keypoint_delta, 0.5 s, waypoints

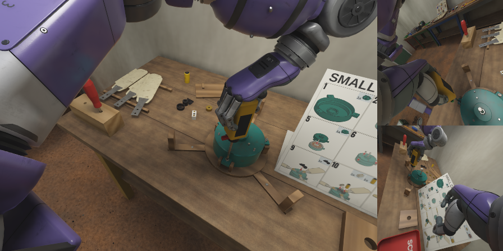R 478 169 55, 0 100 0, -34 0 94, 16, tips 17 25 106, 17 69 108, 6 44 74, -10 40 66. L 105 268 279, 1 100 0, 96 -1 27, 36, tips 15 -20 124, 21 -71 126, 4 -71 125, -12 -67 122. Base. Head 32 47. Camera 490, 0 73 68, 100 0 0

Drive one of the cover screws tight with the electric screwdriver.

R500500500502500496499500505t500500500i500500500m500500500r500500500 L500489500482501503516501497t501470491i499518495m500510497r501503499 B500500500
